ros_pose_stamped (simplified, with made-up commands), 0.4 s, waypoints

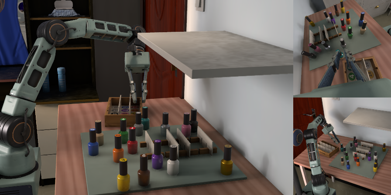R 482 77 126, -8 -68 -73, -99 11 0, 21. Base. Camera 232 -1215 536, 20 93 -30, 98 -21 0
pose: {position: {x: 0.4819, y: 0.0773, z: 0.1260}, orientation: {x: 0.619, y: -0.694, z: 0.244, w: 0.275}}
gripper: {position: 0.0205}
base: {forward: 0.0000, left: 0.0000, turn_left: 0.000}

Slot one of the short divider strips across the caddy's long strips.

pose: {position: {x: 0.5288, y: -0.0766, z: 0.1150}, orientation: {x: 0.650, y: -0.667, z: 0.253, w: 0.262}}
base: {forward: 0.0000, left: -0.0003, turn_left: 0.000}
